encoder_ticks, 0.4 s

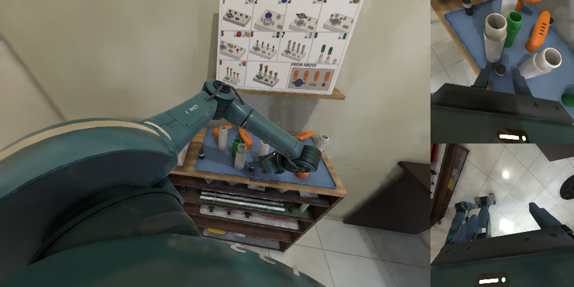R joints 89 92 -67 132 -75 106 -138, 282 -361 257, 0 0 -100, 0 -100 0, 110. L joints 87 27 -114 92 -115 106 153, 476 266 75, 6 72 -70, 100 -8 0, 44. Torso joints 413. Base. Head 49 41. Camera 84 64 528, 49 57 -66, 76 -65 0
3064,3095,1287,3550,1200,3259,481,110,3043,2360,752,3091,743,3253,3783,44,413,0,0,2048,2610,2518

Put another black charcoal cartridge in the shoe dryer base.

3064,3095,1286,3550,1200,3259,481,110,3027,2363,742,3080,725,3234,3784,44,413,0,0,2048,2609,2517
